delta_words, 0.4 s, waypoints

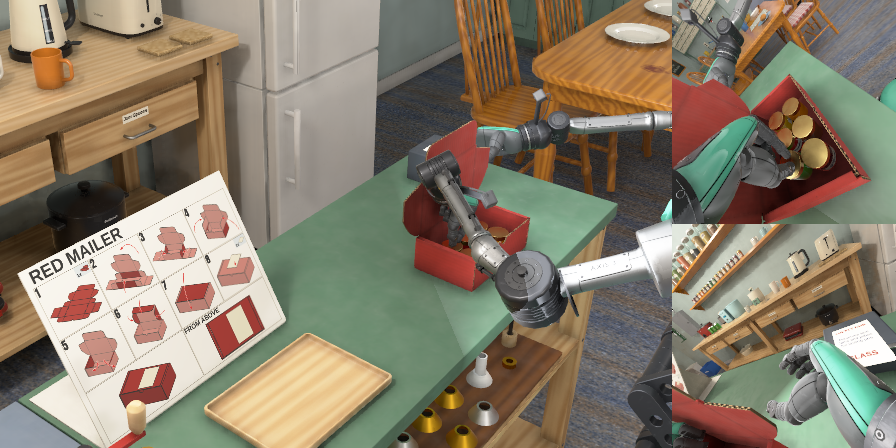R 292 856 1752, -68 34 -66, -70 0 72, 49, tips 15 15 125, 21 79 125, 4 79 125, -13 79 121, -27 81 109. L 251 921 1525, -8 99 5, -60 -1 -80, 0, tips 15 -36 125, 16 -57 126, 6 -44 74, -10 -40 66, -21 -39 59. Base. Camera 1805, 1 50 86, 100 -1 0

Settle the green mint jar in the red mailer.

R left 2 down 1 near 2 cw 1 open 1t500500500r500500500l500500500 L right 1t500500500i500500500m500500501r500500500l500500500 B500500500
